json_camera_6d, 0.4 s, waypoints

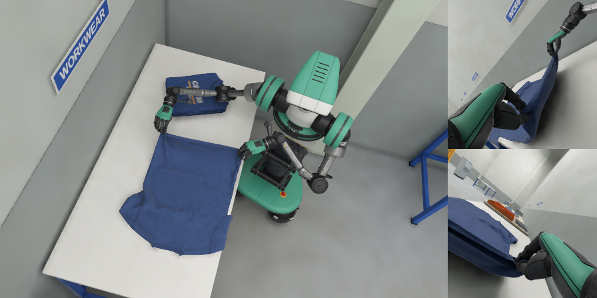R -317 -92 1977, -24 87 43, -14 41 -90, 0, tips 14 40 124, 21 48 125, 6 50 127, -13 47 122, -28 49 109. L 88 26 1968, -61 54 58, 73 9 68, 0, tips 15 -37 126, 21 -52 126, 9 -52 127, -12 -47 122, -28 -49 109. Base. Camera 2623, 12 -52 -85
{"right": {"position": [-0.317, -0.092, 1.977], "rotation": [0.961, 0.275, -0.024, -0.140, 0.410, -0.901], "gripper": 0.000, "thumb": [0.014, 0.040, 0.124], "index": [0.021, 0.048, 0.125], "middle": [0.006, 0.050, 0.127], "ring": [-0.013, 0.047, 0.122], "little": [-0.028, 0.049, 0.109]}, "left": {"position": [0.088, 0.026, 1.968], "rotation": [-0.316, -0.837, 0.446, 0.725, 0.090, 0.683], "gripper": 0.000, "thumb": [0.015, -0.037, 0.126], "index": [0.021, -0.052, 0.126], "middle": [0.009, -0.052, 0.127], "ring": [-0.012, -0.047, 0.122], "little": [-0.028, -0.049, 0.109]}, "base": [0.000, 0.000, 0.000]}

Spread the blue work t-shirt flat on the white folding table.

{"right": {"position": [-0.319, -0.091, 1.979], "rotation": [0.959, 0.281, -0.029, -0.147, 0.408, -0.901], "gripper": 0.000, "thumb": [0.019, 0.071, 0.109], "index": [0.019, 0.031, 0.116], "middle": [0.005, 0.038, 0.120], "ring": [-0.013, 0.047, 0.122], "little": [-0.027, 0.049, 0.109]}, "left": {"position": [0.087, 0.026, 1.969], "rotation": [-0.315, -0.837, 0.446, 0.727, 0.089, 0.681], "gripper": 0.000, "thumb": [0.019, -0.074, 0.108], "index": [0.019, -0.034, 0.117], "middle": [0.005, -0.039, 0.120], "ring": [-0.012, -0.047, 0.122], "little": [-0.028, -0.049, 0.109]}, "base": [0.000, 0.000, 0.000]}
